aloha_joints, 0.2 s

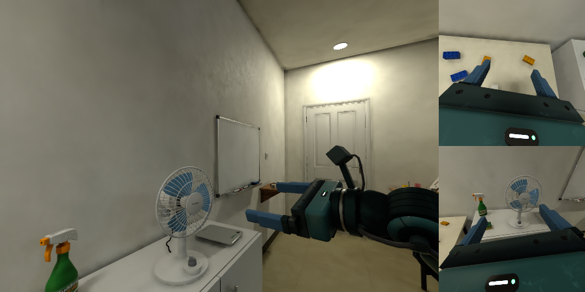R joints 49 63 -4 132 -113 61 11, 456 -237 1160, 89 45 -7, 45 -84 30, 110. L joints -10 62 51 132 -127 104 36, 361 509 975, 64 37 -68, 50 -86 0, 87. Torso joints 254. Base. Head -17 -2. Camera 115 -26 1258, 96 -29 3, -30 -96 0
[-0.171, 1.074, 0.888, 2.310, -2.222, 1.807, 0.636, 0.79, 0.848, 1.097, -0.063, 2.308, -1.967, 1.061, 0.195, 1.00, 0.254, 0.000, 0.000, 0.000, -0.300, -0.027]

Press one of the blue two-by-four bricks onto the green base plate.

[-0.171, 1.074, 0.887, 2.311, -2.222, 1.807, 0.637, 0.79, 0.845, 1.098, -0.061, 2.307, -1.966, 1.059, 0.194, 1.00, 0.254, 0.000, 0.025, -0.033, -0.300, -0.027]
